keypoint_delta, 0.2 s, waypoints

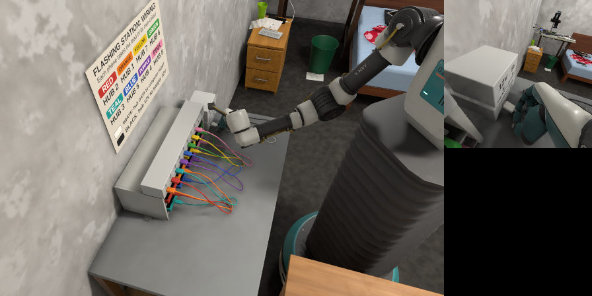R -13 959 931, -44 89 12, 28 0 96, 0, tips 17 35 106, 19 53 108, 7 44 74, -10 40 66, -21 39 59. Base. Camera 1768, 0 76 65, 100 0 0

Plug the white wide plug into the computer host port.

R500500500t502513494i503487492m500500497r500500497l500500498 B500500499
